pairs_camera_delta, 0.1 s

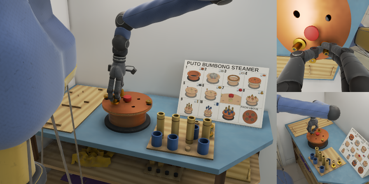R -107 21 1311, -11 92 39, -25 35 -90, 0, tips 0 -9 173, 15 4 173, -15 22 178. Base. Camera 696, 0 -92 -40

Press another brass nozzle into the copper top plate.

position x=+2 y=+3 z=+3 rotation rx=+0.2 ry=+0.1 rz=-0.1 grip=-1 thumb thumb_x=+0 thumb_y=+19 thumb_z=-10 index index_x=+0 index_y=-3 index_z=-1 middle middle_x=+0 middle_y=-29 middle_z=-12 | base forward=+0 left=+0 turn_left=+0.0
